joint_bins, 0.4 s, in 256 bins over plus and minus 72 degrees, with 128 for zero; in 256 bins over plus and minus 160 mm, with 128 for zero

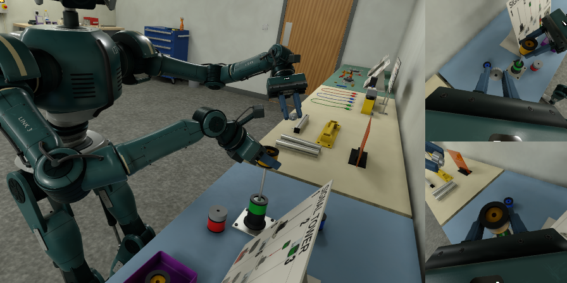R joints 64 14 -61 83 -130 50 13, 616 82 215, 57 63 -53, 74 -68 -1, 49. L joints 71 46 -45 79 -90 73 136, 623 239 296, 48 -57 -67, -86 -45 -24, 27. Torso joints 413. Base. Camera 753 -576 549, -38 83 -42, 89 46 10

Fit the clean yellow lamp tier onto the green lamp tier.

127 128 128 128 127 127 128 90 128 128 128 128 128 128 128 39 128 128 128 128
